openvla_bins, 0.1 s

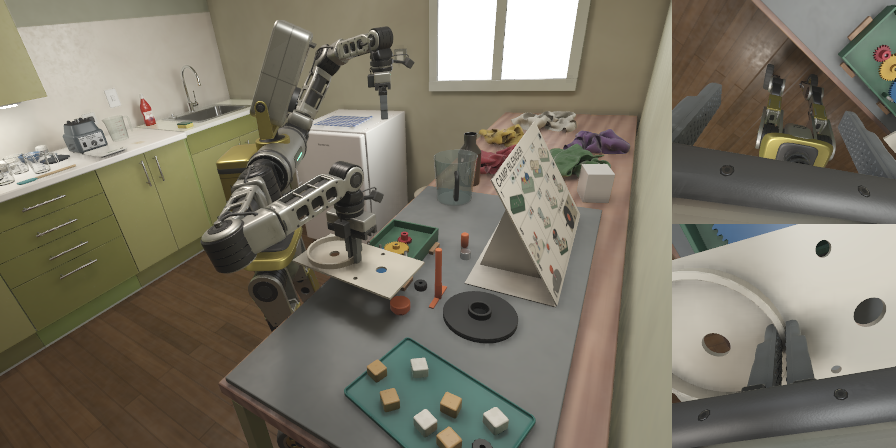R 46 80 936, 11 88 47, 77 22 -60, 6. L 154 -360 1223, 12 87 47, -10 48 -87, 110. Base. Camera 1589, -12 -88 -47

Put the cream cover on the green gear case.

138 118 139 132 160 146 0 128 128 128 128 128 128 255 128 128 128
